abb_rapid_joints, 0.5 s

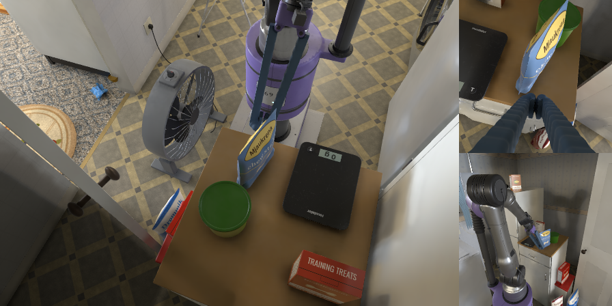R joints -20 -14 145 -31 26 37, 471 57 572, 48 -7 -87, 11 -98 14, 0. Torso joints 17. Camera 963 180 1331, -43 -20 -88, -35 94 -5
MoveAbsJ [-19.6,-14.3,145.1,-31.3,26.3,36.7], vmax, fine, tool0;
g_MoveTo 0.0;
Set_torso [17.3];

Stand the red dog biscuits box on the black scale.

MoveAbsJ [-4.4,-8.5,141.0,-28.2,23.0,29.0], vmax, fine, tool0;
